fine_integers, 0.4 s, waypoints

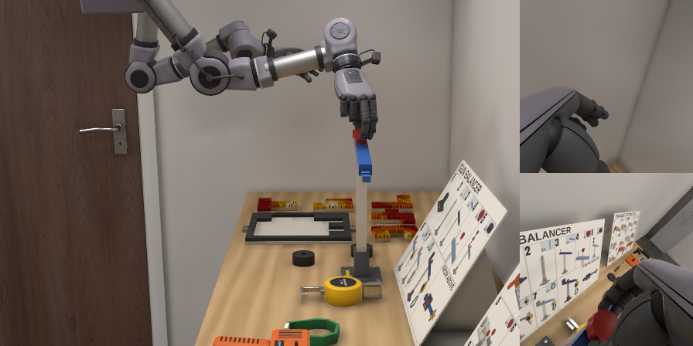R 571 -290 341, 0 2 -100, 28 -96 -2, 33, tips 15 23 124, 23 70 125, 5 70 125, -12 42 57, -28 39 52. L 465 261 414, 81 -13 -58, -31 -93 -22, 96, tips 15 12 123, 26 -105 124, 5 -106 125, -16 -106 122, -40 -102 103. Base. Camera 479 -2003 650, -8 97 -23, 100 7 -3
57145,-29037,34062,-30932,-4419,-77,3273,1469,2251,12404,2255,7002,12520,500,7046,12521,-1164,4156,5666,-2750,3911,5211,46474,26067,41397,-26803,5918,-14213,9600,1502,1200,12308,2592,-10543,12443,500,-10619,12530,-1612,-10641,12165,-3973,-10203,10318,0,0,0

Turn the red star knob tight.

57083,-29102,34036,-30655,6706,112,1676,1731,4949,11606,2153,5781,12206,500,5733,12106,-1152,4169,5636,-2750,4011,5111,46432,26053,41385,-26852,5816,-14226,9600,1500,1196,12309,2592,-10540,12445,500,-10616,12531,-1612,-10641,12165,-3972,-10203,10318,-36,14,1
